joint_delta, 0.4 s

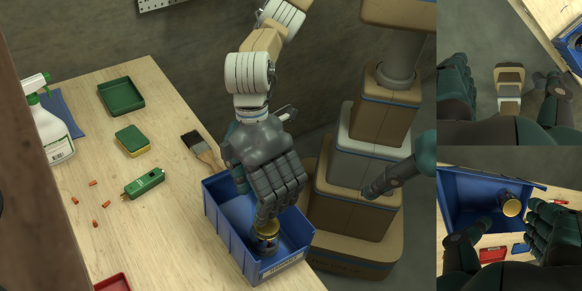R joints 48 26 62 -145 95 128, 706 -312 176, 24 19 -95, 53 80 29, 73, tips 0 -51 181, 43 47 184, 14 47 184, -14 47 184, -43 47 184. L joints 81 -4 25 13 -99 114, 683 -8 239, -1 0 -100, 0 -100 0, 156, tips 0 97 180, 43 -93 183, 14 -93 183, -14 -93 183, -43 -93 183. Torso joints 688. Camera 1216 -249 865, -66 -19 -73, -28 96 0

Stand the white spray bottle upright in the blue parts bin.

R517544512456590255498t500502499i500500500m500500500r500500500l500500500
